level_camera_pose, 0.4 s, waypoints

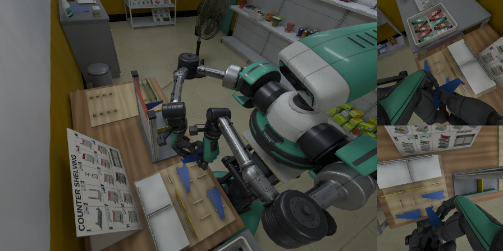R 64 590 366, 72 64 -25, -57 76 31, 19, tips 16 30 124, 24 64 125, 6 64 125, -10 40 66, -22 39 59. L 78 609 368, -45 84 29, -42 -49 77, 21, tips 17 -21 107, 17 -71 108, 6 -44 66, -10 -42 58, -22 -41 53. Base. Camera 1582, 7 75 66, 100 -9 0
R516648341572564475443576531019t500500500i500500500m500500500r500500500l500500500 L520652342455584529458451577021t500500500i500500500m500500500r500500500l500500500 B500500500

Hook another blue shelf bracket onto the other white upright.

R516647341572564475443576531005t499508500i500494500m500492500 L520652342455584529458451577007t499497499i500504499r500500501l500500501
